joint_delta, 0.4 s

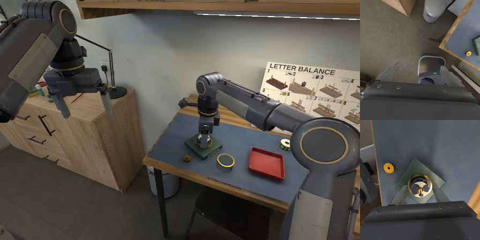R joints -8 37 23 67 -31 90 -48, 529 -108 58, 0 0 -100, 98 -19 0, 64. L joints -14 19 2 50 -22 115 7, 453 248 236, 0 0 -100, 0 -100 0, 110. Torso joints 315. Base. Camera 60 -2 499, 80 -2 -60, -3 -100 0

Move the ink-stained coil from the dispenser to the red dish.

R499501500499500501500474 B500500500
